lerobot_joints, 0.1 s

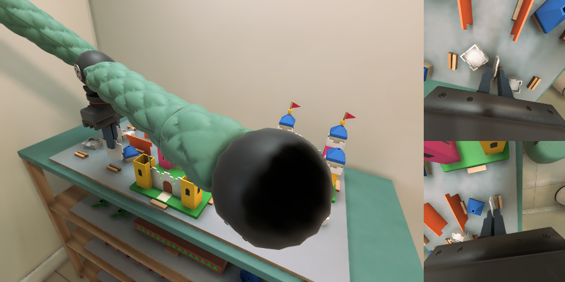R joints 42 -9 -72 74 -144 95 158, 615 355 101, 1 0 -100, -100 -7 -1, 3. L joints 81 56 -123 88 84 -50 -48, 730 484 64, 0 0 -100, -100 -9 0, 15. Torso joints 911. Base. Camera 259 -134 441, 78 37 -51, 46 -89 5
{"right_j1.pos": 41.8, "right_j2.pos": -9.2, "right_j3.pos": -72.1, "right_j4.pos": 74.1, "right_j5.pos": -143.9, "right_j6.pos": 95.5, "right_j7.pos": 158.1, "right_grip.pos": 3, "left_j1.pos": 80.7, "left_j2.pos": 55.6, "left_j3.pos": -122.6, "left_j4.pos": 88.3, "left_j5.pos": 83.7, "left_j6.pos": -49.9, "left_j7.pos": -48.1, "left_grip.pos": 14, "t1.pos": 910.9, "forward.pos": 0.0, "left.pos": 0.0, "turn_left.pos": 0.0}

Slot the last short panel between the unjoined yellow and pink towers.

{"right_j1.pos": 44.4, "right_j2.pos": -4.1, "right_j3.pos": -72.5, "right_j4.pos": 81.8, "right_j5.pos": -138.9, "right_j6.pos": 98.2, "right_j7.pos": 147.3, "right_grip.pos": 0, "left_j1.pos": 80.7, "left_j2.pos": 55.5, "left_j3.pos": -122.6, "left_j4.pos": 88.4, "left_j5.pos": 83.6, "left_j6.pos": -49.9, "left_j7.pos": -48.0, "left_grip.pos": 14, "t1.pos": 910.9, "forward.pos": 0.0, "left.pos": 0.0, "turn_left.pos": 0.0}
